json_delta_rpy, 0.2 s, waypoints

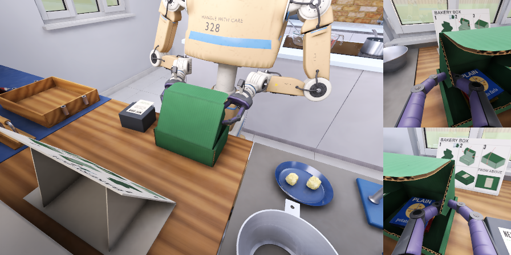R 384 -114 943, 91 25 -32, 27 -96 0, 0, tips 0 -7 146, 0 7 146. L 386 106 943, 91 -26 -33, -28 -96 0, 0, tips 0 7 146, 0 -8 145. Base. Camera 912 230 1319, -72 -33 -61, -43 90 2

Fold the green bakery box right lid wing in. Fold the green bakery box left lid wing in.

{"right": {"position": {"x": -10.7, "y": 0.3, "z": -21.4}, "rotation": {"roll": 1.0, "pitch": -3.2, "yaw": 1.0}, "thumb": {"thumb_x": 0.0, "thumb_y": 6.0, "thumb_z": -3.0}, "index": {"index_x": 0.0, "index_y": -9.0, "index_z": -3.0}}, "left": {"position": {"x": -10.1, "y": -0.9, "z": -20.4}, "rotation": {"roll": -0.7, "pitch": -3.5, "yaw": -1.5}, "thumb": {"thumb_x": 0.0, "thumb_y": -12.0, "thumb_z": -6.0}, "index": {"index_x": 0.0, "index_y": 17.2, "index_z": -7.8}}, "base": {"forward": 0.1, "left": 0.0, "turn_left": 0.0}}
